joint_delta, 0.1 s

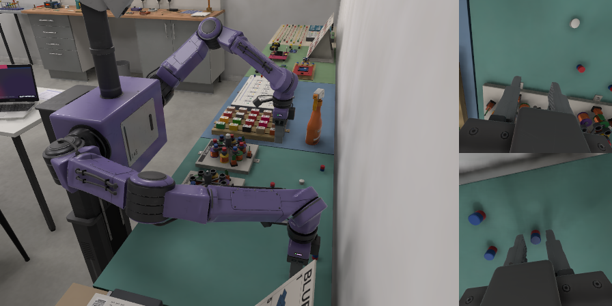R joints 97 25 67 56 -46 -92 55, 647 -217 35, 0 0 -100, 0 -100 0, 32. L joints 143 34 28 96 -25 -79 51, 529 266 146, 0 0 -100, 0 -100 0, 44. Torso joints 785. Base. Camera 638 -798 732, -23 82 -53, 96 27 -1

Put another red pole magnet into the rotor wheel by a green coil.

R490498495499492516494500 B500500500
